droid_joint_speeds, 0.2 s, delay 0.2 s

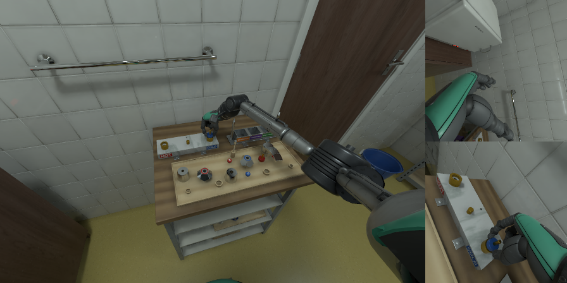R joints 60 29 -50 61 62 -55 -15, 662 -178 67, 1 0 -100, 84 55 1, 4, tips 4 33 124, 29 60 125, 7 45 70, -10 42 62, -22 41 56. L joints -15 16 95 141 97 -79 94, 246 471 441, 85 -50 17, -53 -75 41, 96, tips 15 12 123, 21 -106 124, 4 -106 125, -13 -107 122, -28 -104 102. Torso joints 271. Base. Head -16 38. Camera 125 -24 549, 69 -22 -69, -27 -96 3

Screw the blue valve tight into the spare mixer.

[0.00, 0.00, 0.00, 0.00, 0.00, 0.00, 0.00, 1.00, 0.017, 0.004, -0.009, -0.015, -0.002, -0.004, 0.000, 0.000, 0.000, 0.000, 0.000, 0.000, 0.000, 0.000, 0.000, 0.00, 0.00, 0.00, 0.00, 0.00, 0.00, 0.00, 0.00, 0.000, 0.000, 0.000, 0.000, 0.000, 0.000, 0.000, 0.000, 0.000, 0.000, 0.000, 0.000, 0.000, 0.000, 0.000, 0.000, 0.000, 0.000, 0.00, 0.00, 0.00]
